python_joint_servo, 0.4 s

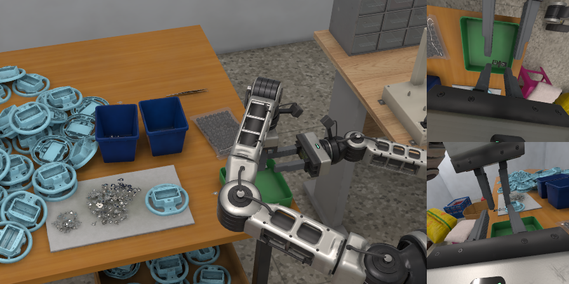R joints 66 -3 -71 61 -38 32 -81, 489 255 133, 0 100 0, 100 0 1, 38. L joints 100 50 -83 83 95 -105 118, 493 297 140, 0 0 -100, -99 12 0, 26. Torso joints 218. Camera -650 806 1304, 71 -24 -66, -30 -95 3
right.servo_j([1.157, -0.047, -1.239, 1.068, -0.660, 0.552, -1.421])
right.gripper.move(0.038)
left.servo_j([1.747, 0.872, -1.449, 1.457, 1.653, -1.837, 2.057])
left.gripper.move(0.026)
torso.move(0.218)

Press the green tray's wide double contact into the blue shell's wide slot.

right.servo_j([1.164, -0.100, -1.235, 1.010, -0.663, 0.553, -1.432])
left.servo_j([1.759, 0.883, -1.453, 1.469, 1.670, -1.847, 2.175])
left.gripper.move(0.021)
